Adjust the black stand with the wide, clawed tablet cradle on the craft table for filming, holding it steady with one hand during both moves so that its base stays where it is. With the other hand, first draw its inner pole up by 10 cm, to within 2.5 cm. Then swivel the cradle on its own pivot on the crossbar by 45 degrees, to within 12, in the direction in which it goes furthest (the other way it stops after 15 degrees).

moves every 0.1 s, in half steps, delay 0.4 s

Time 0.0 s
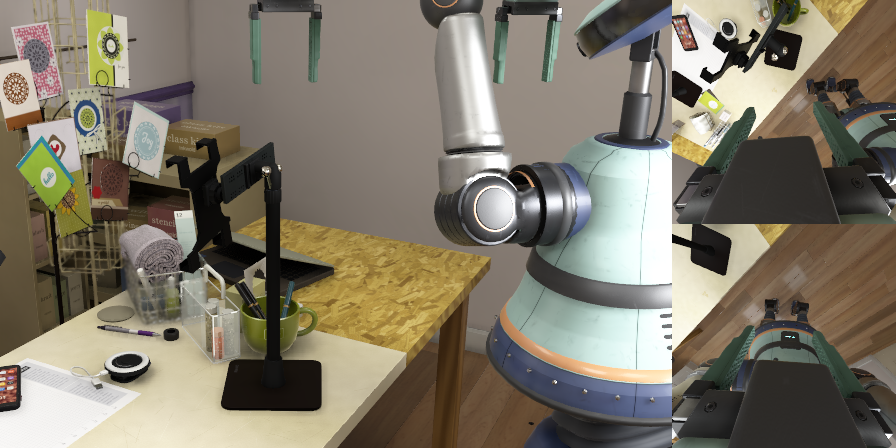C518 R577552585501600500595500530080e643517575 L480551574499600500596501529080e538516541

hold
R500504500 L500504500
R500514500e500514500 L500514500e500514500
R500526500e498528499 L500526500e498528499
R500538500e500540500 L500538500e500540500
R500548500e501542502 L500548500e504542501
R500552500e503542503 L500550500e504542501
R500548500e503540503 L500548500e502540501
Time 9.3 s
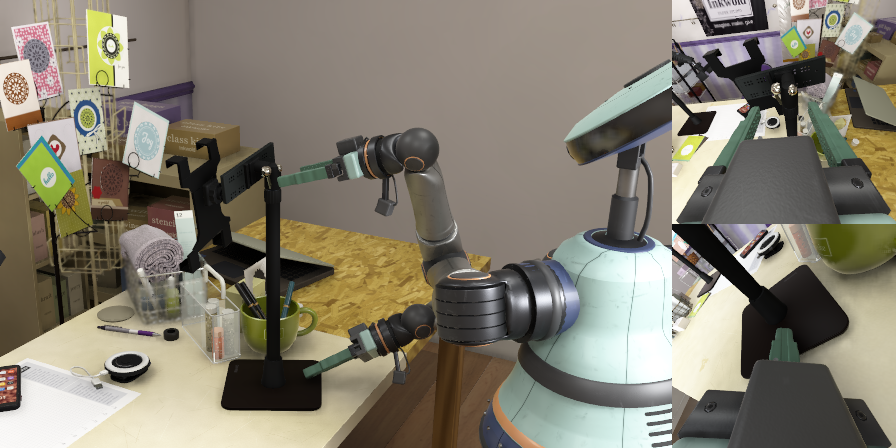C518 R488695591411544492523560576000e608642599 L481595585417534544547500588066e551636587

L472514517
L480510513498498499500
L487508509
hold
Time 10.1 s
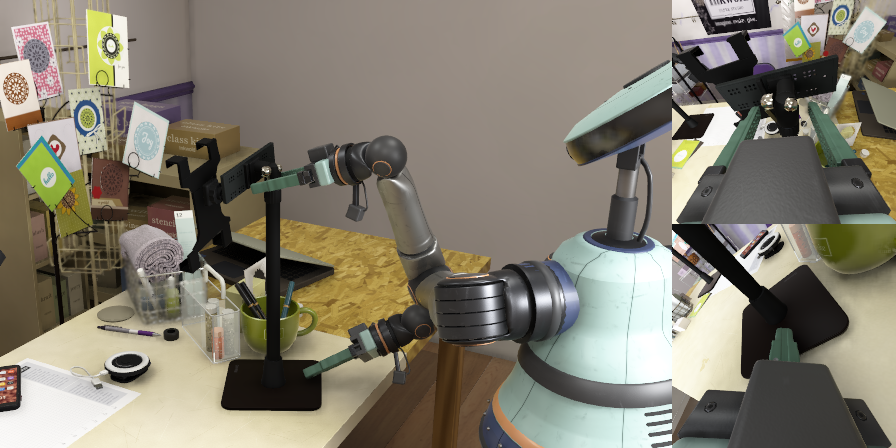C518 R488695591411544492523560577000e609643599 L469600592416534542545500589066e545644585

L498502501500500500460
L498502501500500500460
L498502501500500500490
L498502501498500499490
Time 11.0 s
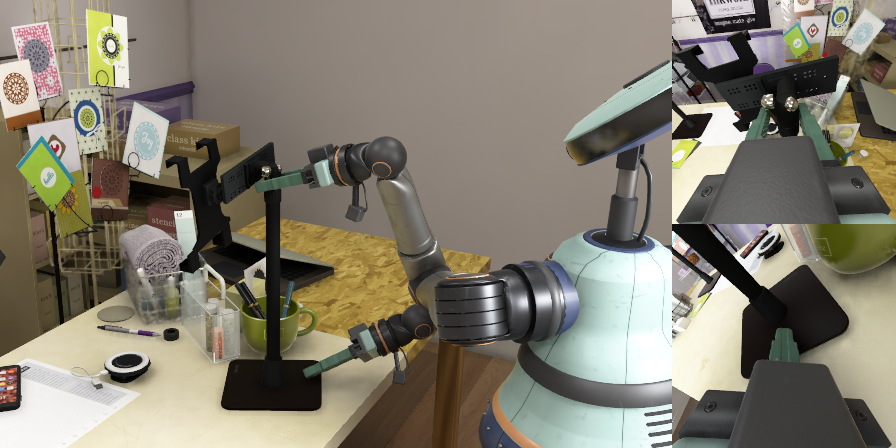C518 R488695591411544492523560577000e609643599 L469600592416534543545499589038e545644585

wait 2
L498496501
L496488501
L496476501
L498460501
L500440500
L502428499e479448509
L505420497e479440507
L505422497e482442505
L505430497
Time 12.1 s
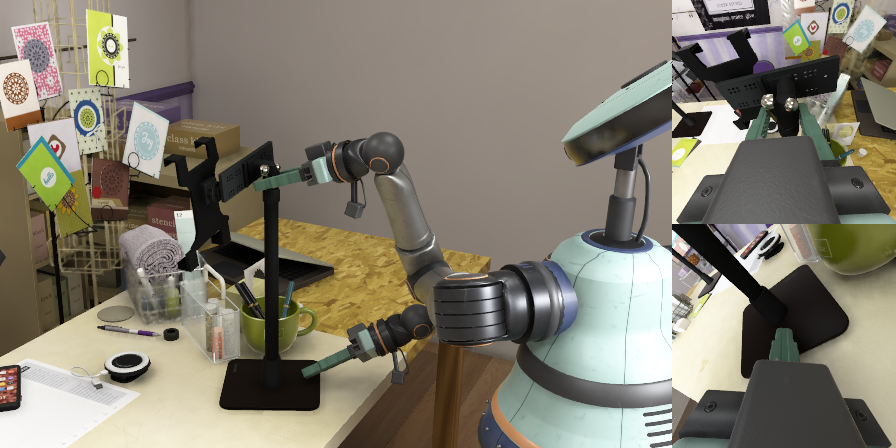C518 R488695591411544492523560576000e609643599 L469599592417536542545499589038e545641586

L503434497500498506500
L503438497
L503448497
L503458497
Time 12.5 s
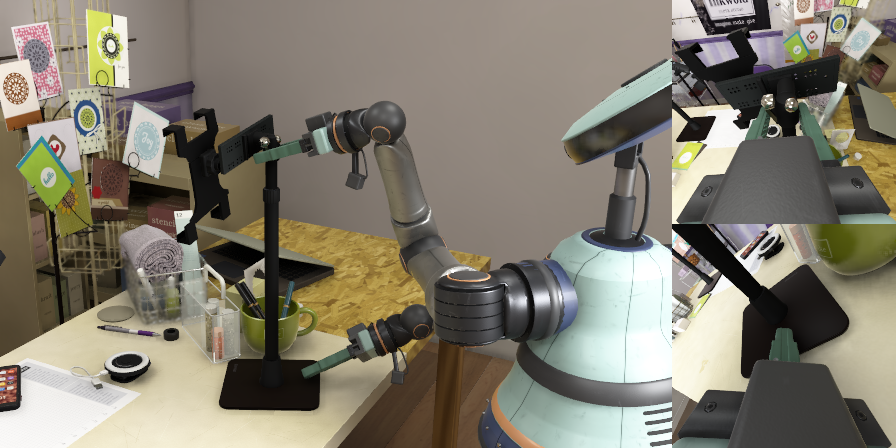C518 R488695591410544492523560576000e609643599 L469586592417537542545499589038e541629588

L503466497
hold
hold
hold
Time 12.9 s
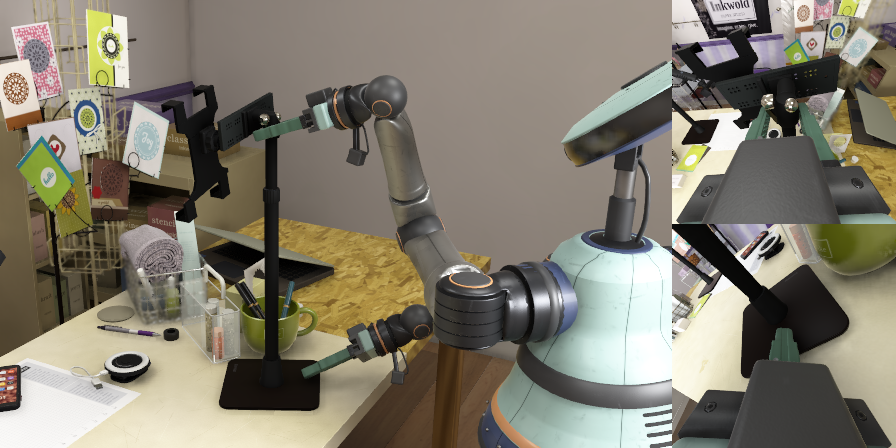C518 R488695591410544492523560577000e609644599 L469577592417537542545499589038e539620588

L504488499500500500500
hold
hold
hold
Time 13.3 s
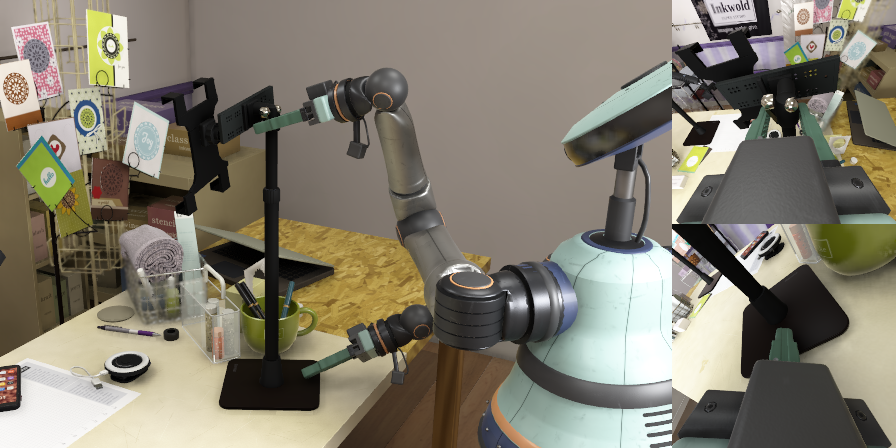C518 R488695591410544492523560577000e609644599 L469574592417537542545499589038e539618588

L500500500499500502522
hold
hold
hold
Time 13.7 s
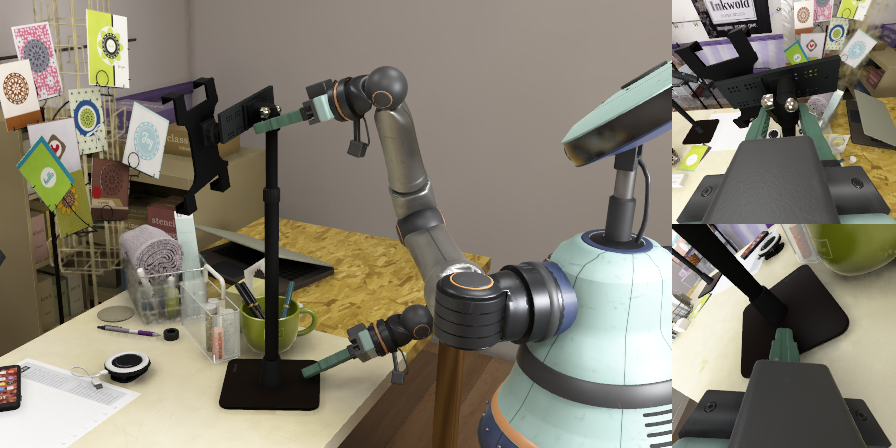C518 R488695591410544492522560577000e609644599 L469574592418538542545499589038e539617588

L502504499499500502500
L520492489500500506500
R508528500 L534486476
L540492459501500498500
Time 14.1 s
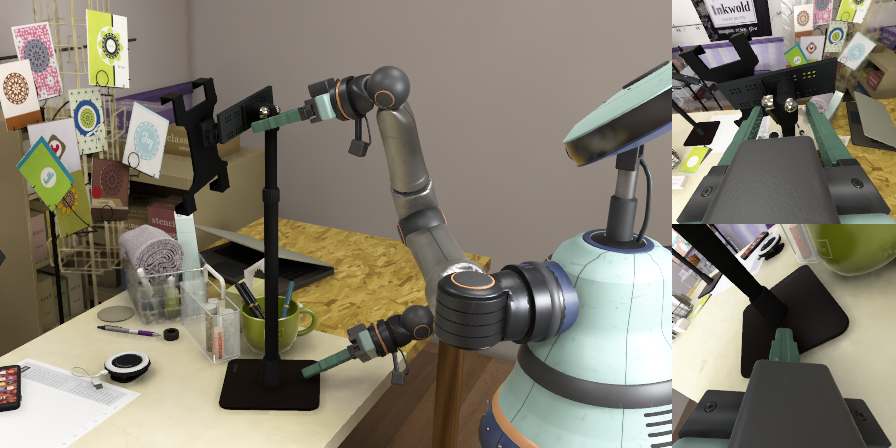C518 R488695591410543492522560577000e608644599 L470574592417536542545499589060e540617588

L524508451502500492500e499478498
L484532454503500488500e488486497
L449552459503500488500e494494498
L438560462503502488500
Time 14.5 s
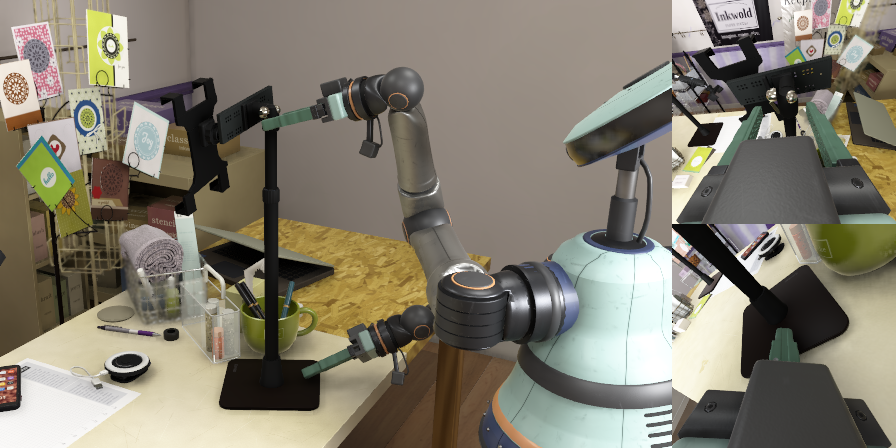C518 R488695591410543492522560577000e608644599 L475571588416534543545500589060e542617588

L437558464503502488490e476498497
L435558463501500488500e480490497
L439558466501500488500e477486494
L437558472503500488500e483484495
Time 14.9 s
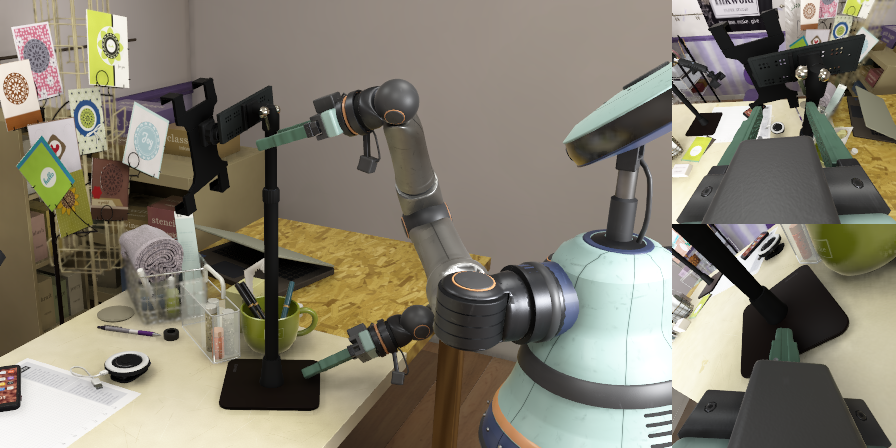C518 R488695591410543492522560577000e608644599 L471579578419539544546494589060e541614587

L433558486503500488500e481490495
L432556506
L430552520
L443540528
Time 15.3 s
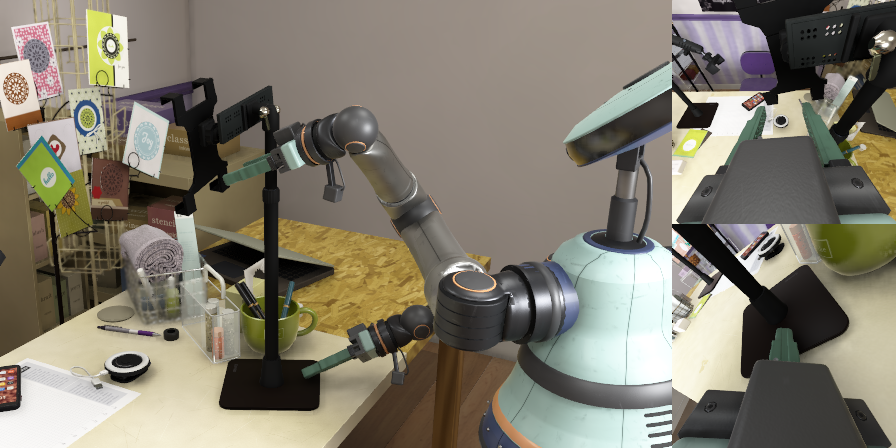C518 R488695591410543492522560577000e608644599 L458591570423545546546488588050e536612586

L453532528
L465522521
L478514513
hold
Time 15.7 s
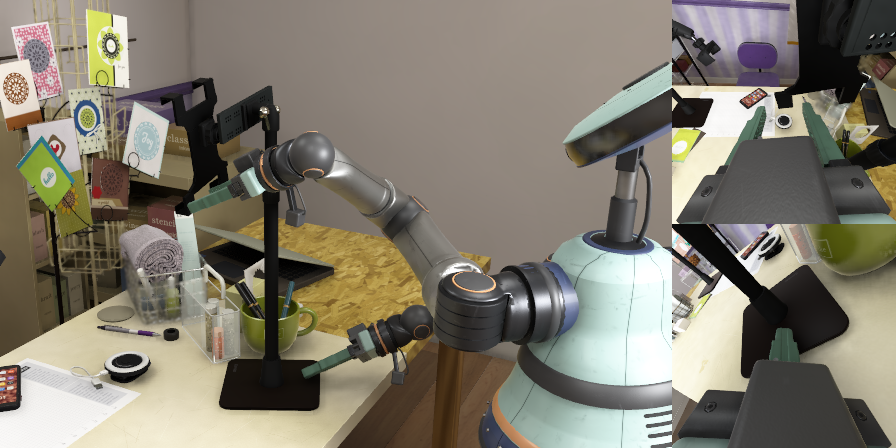C518 R488695591410544492522560577000e609644599 L444603572425547547546485588050e531613586

L497504503
L498502501500500500470
hold
hold
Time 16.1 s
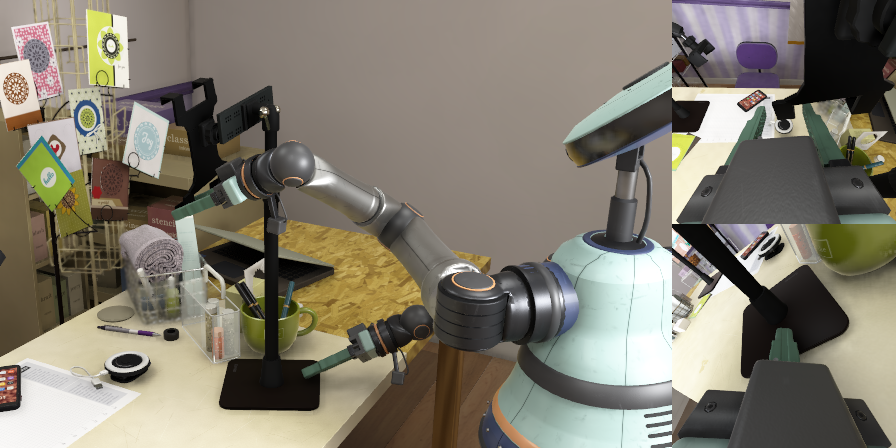C518 R488695591410544492522560577000e608644599 L438607576425547547546485588050e529616586

hold
hold
hold
hold
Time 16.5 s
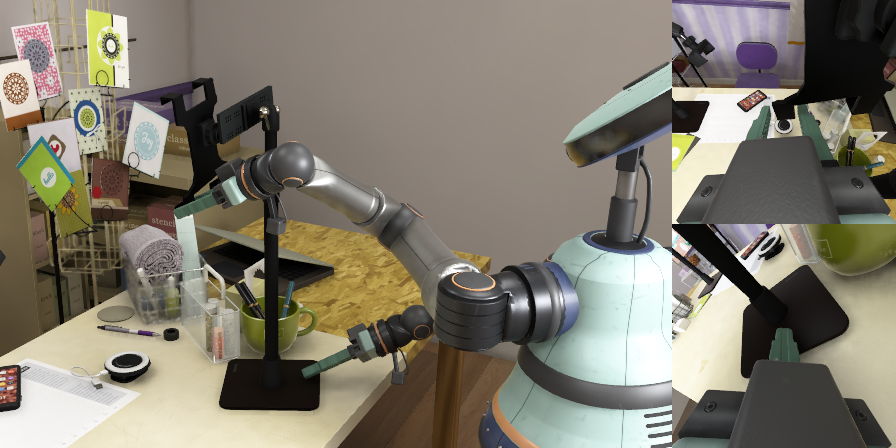C518 R488695591410543492522560577000e608644599 L438607576425547547546485588032e529617586

hold
L494500492493498504490
L489498487486498506500
L487494480478498511500
L484490475473498513500
L483486472469498514500
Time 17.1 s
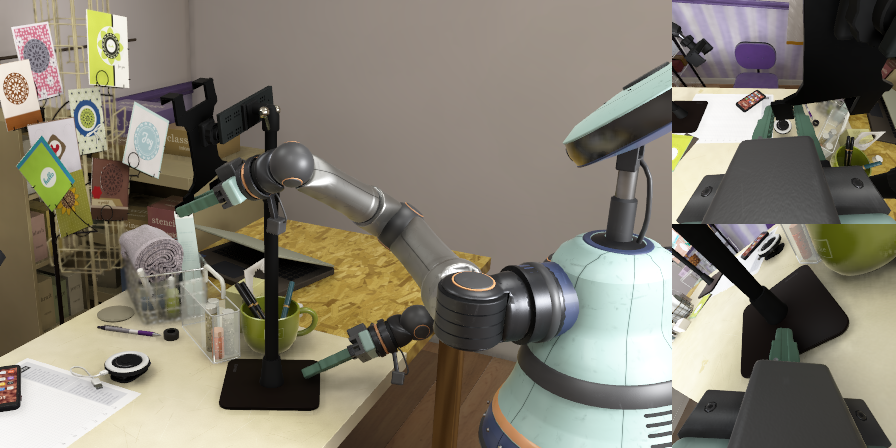C518 R488695591410543492522560577000e608644599 L438606576426547548546485587026e529616586

L483484470467498516500
L483480470466498518500e479520494
L485480473466498518500e475520491
L489484480473498513500
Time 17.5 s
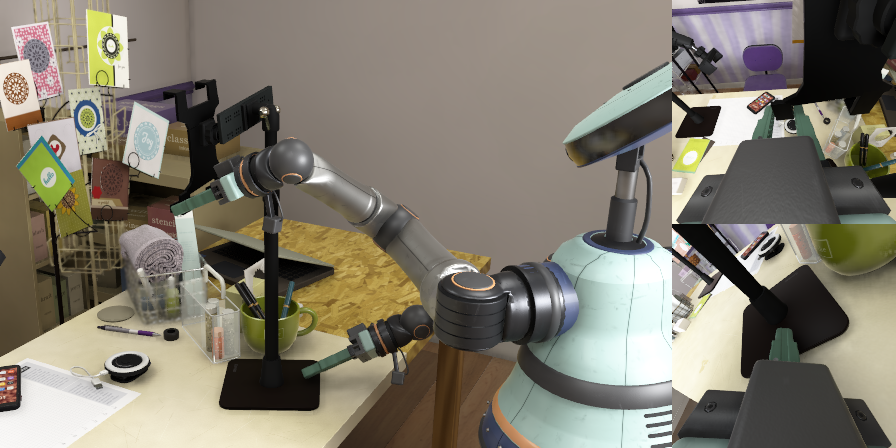C518 R488695591410543492522560577000e608644599 L436605573423547542547497588026e527617585

L492490490481498509500
L494492492483498508500
L494492492485498508500
L494492492486498506500
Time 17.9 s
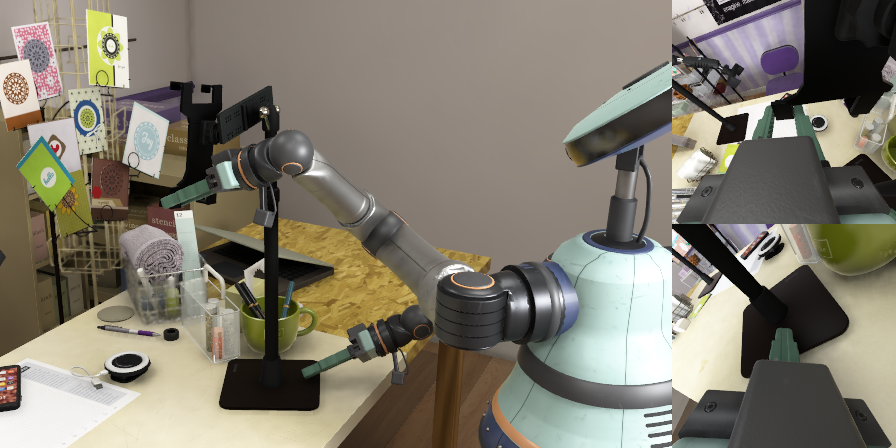C518 R488695591410544492522560577000e608644599 L433601566417546532546522586026e522620583

L493492494486498506500
L495492495486498506500
L495492495485498508500
L495490495483498508500
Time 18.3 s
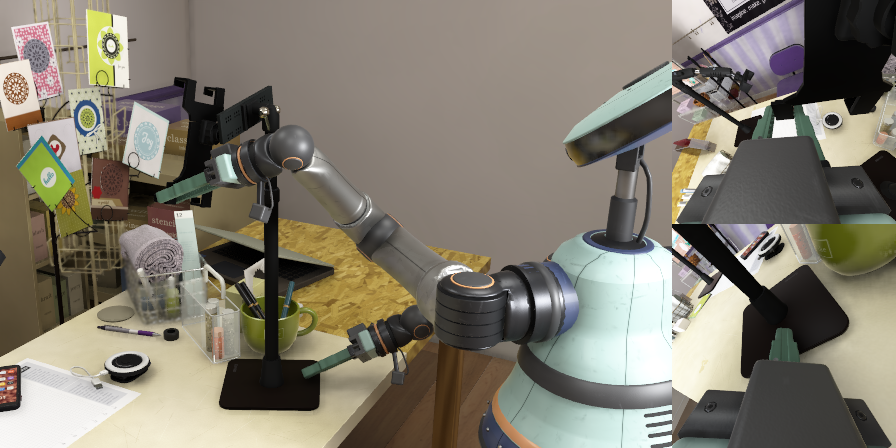C518 R488695591410544492522560577000e608644599 L431599564415545528544532584026e520620583

L495490495483498508500
L495492495485498508500
L495492496486498506500
L495492496486498506500
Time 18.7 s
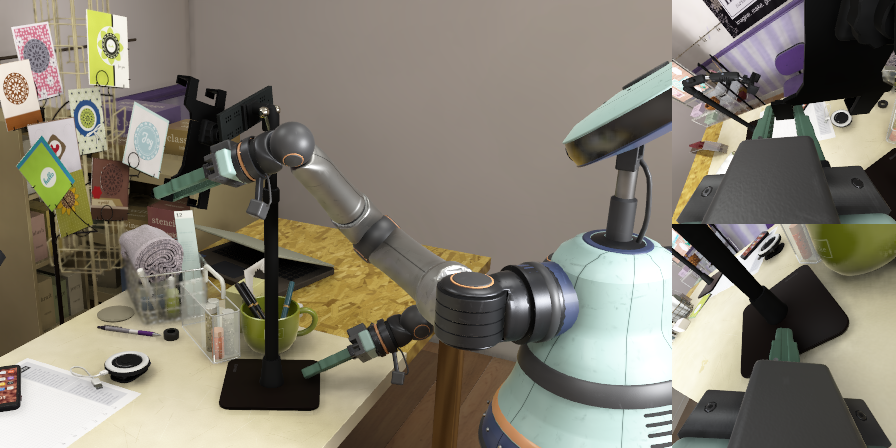C518 R488695591410544492522560577000e608644599 L431597562414544525543539581026e519621582

L497492497486498506500
L497494497488498507500
L496494499488500507500
L496494499488498507500
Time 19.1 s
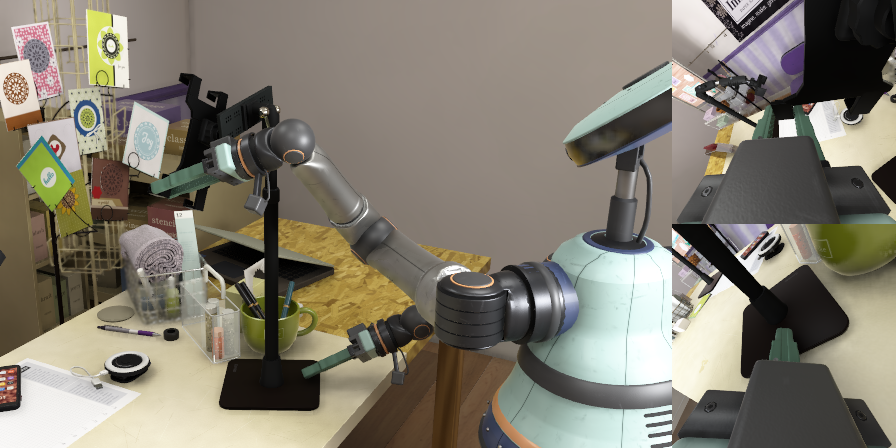C518 R488695591410544492522560577000e608644599 L430594561412542522541547578026e518621582

L496494499488498507500
L498494499488498505500
L498496499490498506500
L498496501491498504500
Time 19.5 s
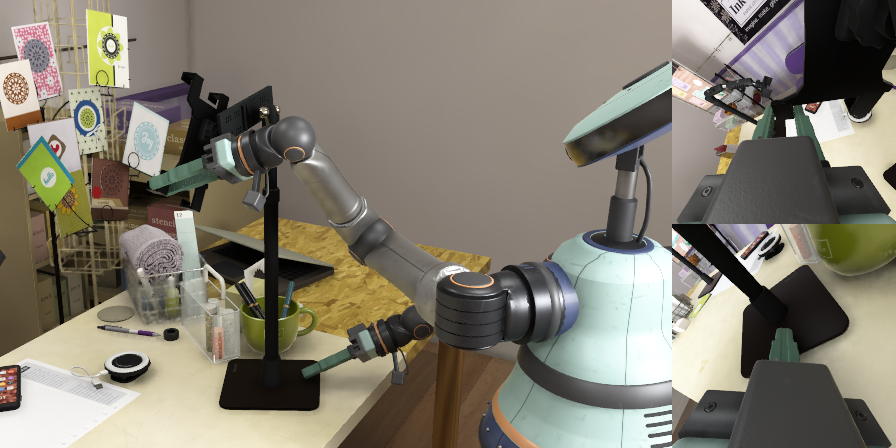C518 R488695591410544492522560577000e608644599 L429593560411540520540552575026e517622581

L498496501490498506500
L498498501
L499498502491500504500
L499498502
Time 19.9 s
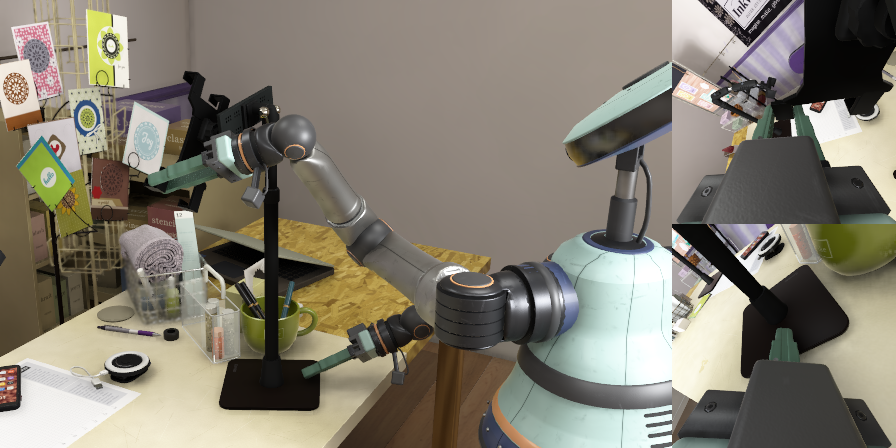C518 R488695591410544492522560577000e608644599 L429591559410539518539556573026e516622581

hold
hold
L499502504500500500500
hold
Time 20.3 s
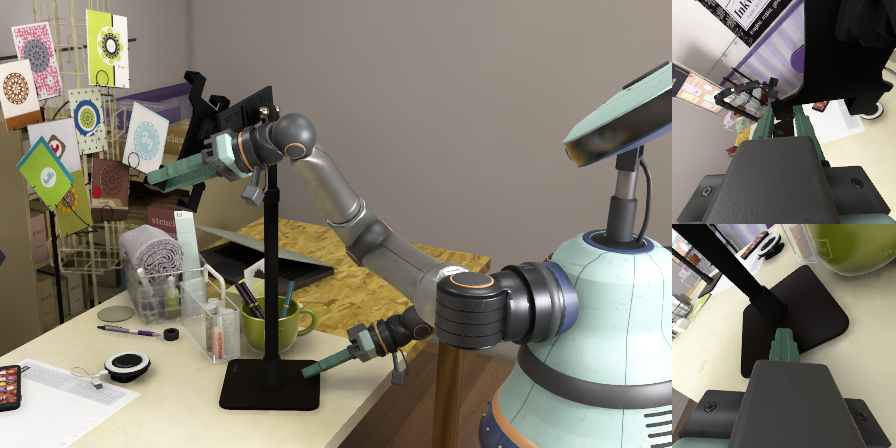C518 R488695591410544492522560577000e608644599 L429591559409538517538558572026e516622581

hold
hold
L497502503498500501529
hold
hold
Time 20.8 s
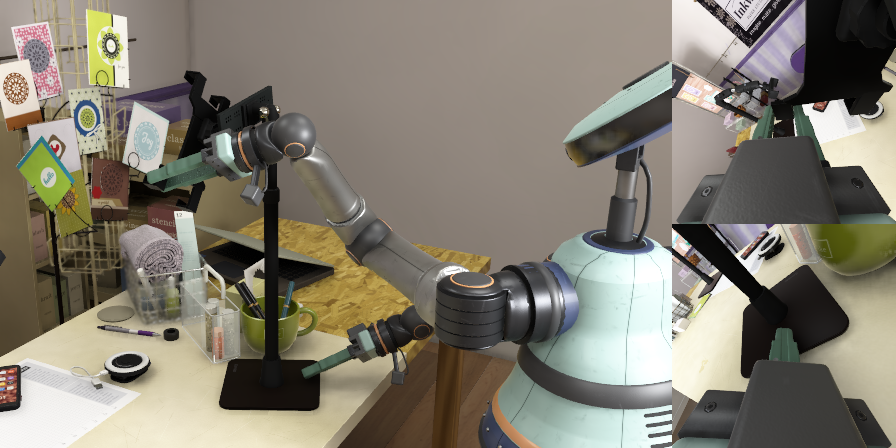C518 R488695591410544492522560577000e608644599 L429590559409539517538558572026e516622581

L498504501
hold
hold
R511518499 L504500499
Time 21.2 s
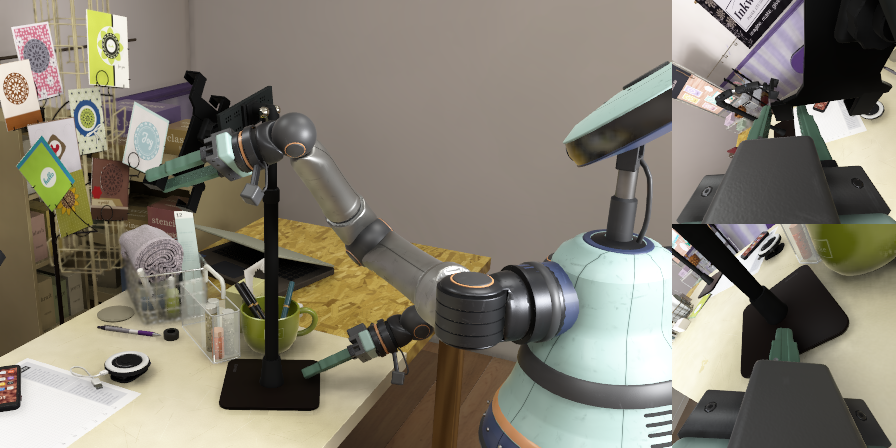C518 R488695591410543492522560577000e608644599 L429590559409538517538559571039e516622581

R516498500 L524492496496498501500
R531474500500500492540 L547480494
R553450504499500496540 L569472492
R565442505501500498540 L575470485
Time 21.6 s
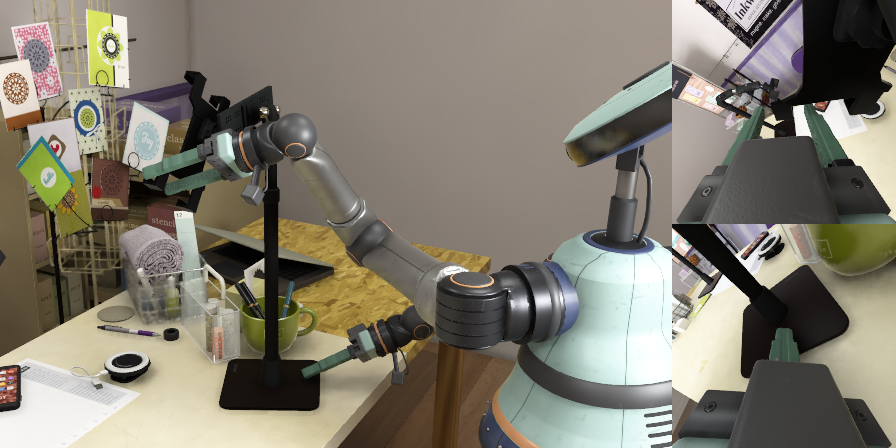C518 R488695591410544492523560577000e608644599 L429590559409538517538559571055e516622581

R566448508500500500540 L572472487500500500500
R560454506500500500538 L563474488e536472512
R549468503 L548482492e537474510
R533480501 L531488494e527482507
